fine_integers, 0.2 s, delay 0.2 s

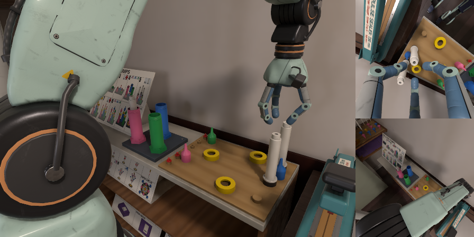R 477 -2 219, -1 1 -100, -25 97 1, 38, tips 0 -27 146, 23 14 146, -23 13 147. Base. Camera -22 -268 448, 52 75 -40, 81 -59 -5
47709,-177,21947,4001,-31089,-109,3808,0,-2709,14612,2339,1406,14643,-2313,1340,14652,0,0,0

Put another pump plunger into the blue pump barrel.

47687,-172,20885,4002,-31116,-26,3816,0,-2660,14621,2314,1399,14637,-2359,1348,14660,-16,-8,0
